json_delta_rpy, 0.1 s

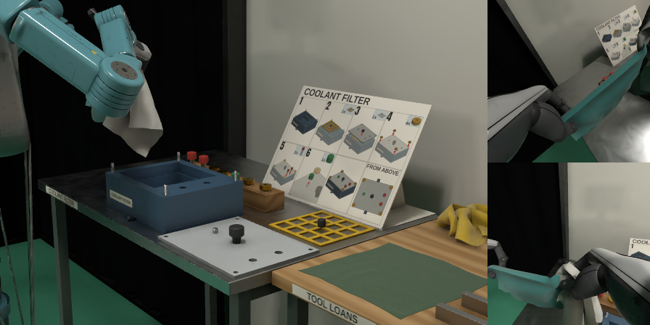R 414 -75 305, 1 66 -75, 100 -1 0, 0, tips 20 49 121, 20 57 126, 5 43 120. L 414 150 265, -15 -27 -95, -98 14 12, 0, tips 16 -42 122, 21 -55 124, 4 -57 124. Base. Camera -447 -1663 511, 60 76 -24, 79 -62 0

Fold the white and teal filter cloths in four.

{"right": {"position": {"x": -2.7, "y": -2.3, "z": -1.2}, "rotation": {"roll": -1.4, "pitch": 0.0, "yaw": 0.0}}, "left": {"position": {"x": -2.2, "y": -0.2, "z": 7.1}, "rotation": {"roll": 2.4, "pitch": -1.2, "yaw": 0.9}}}
